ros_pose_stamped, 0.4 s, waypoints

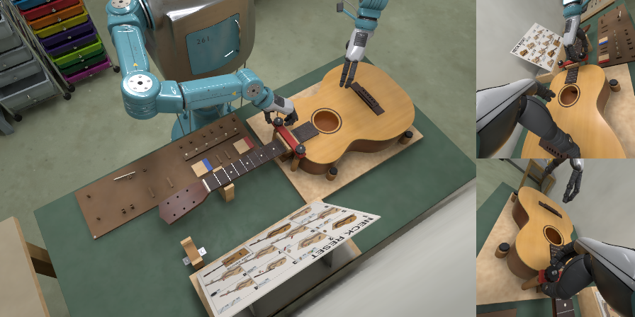R 474 38 159, 0 -1 -100, 54 84 -1, 38, tips 15 20 124, 24 74 125, 6 73 126. L 461 303 229, 0 0 -100, -71 71 0, 96, tips 15 12 123, 21 -106 124, 4 -106 125. Base. Camera 919 -389 1089, -38 24 -89, 52 85 0
right_pose: {position: {x: 0.4743, y: 0.0381, z: 0.1587}, orientation: {x: 0.282, y: 0.959, z: -0.005, w: 0.003}}
right_gripper: {position: 0.0385}
right_thumb: {thumb_x: 0.0147, thumb_y: 0.0201, thumb_z: 0.1239}
right_index: {index_x: 0.0241, index_y: 0.0738, index_z: 0.1250}
right_middle: {middle_x: 0.0064, middle_y: 0.0735, middle_z: 0.1256}
left_pose: {position: {x: 0.4609, y: 0.3027, z: 0.2291}, orientation: {x: -0.383, y: 0.924, z: 0.001, w: 0.000}}
left_gripper: {position: 0.0960}
left_thumb: {thumb_x: 0.0152, thumb_y: 0.0120, thumb_z: 0.1231}
left_index: {index_x: 0.0212, index_y: -0.1057, index_z: 0.1242}
left_middle: {middle_x: 0.0041, middle_y: -0.1062, middle_z: 0.1253}
base: {forward: 0.0000, left: 0.0000, turn_left: 0.000}

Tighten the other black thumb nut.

right_pose: {position: {x: 0.4762, y: 0.0395, z: 0.1592}, orientation: {x: -0.027, y: 1.000, z: -0.001, w: 0.001}}
right_gripper: {position: 0.0390}
right_thumb: {thumb_x: 0.0141, thumb_y: 0.0202, thumb_z: 0.1239}
right_index: {index_x: 0.0241, index_y: 0.0736, index_z: 0.1250}
left_pose: {position: {x: 0.4611, y: 0.3029, z: 0.2292}, orientation: {x: -0.383, y: 0.924, z: 0.001, w: 0.000}}
